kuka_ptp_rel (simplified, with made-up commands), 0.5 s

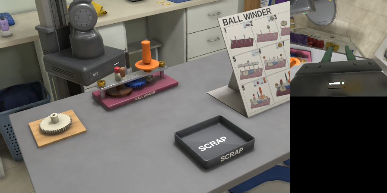R joints -53 14 91 0 75 56, 344 273 251, 0 0 -100, 5 100 0, 42. Torso joints 487. Camera 1176 -895 543, -58 65 -48, 77 63 -7

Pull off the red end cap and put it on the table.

PTP_REL {A1 15.55, A2 -4.88, A3 8.43, A4 -0.37, A5 -3.78, A6 -11.83}
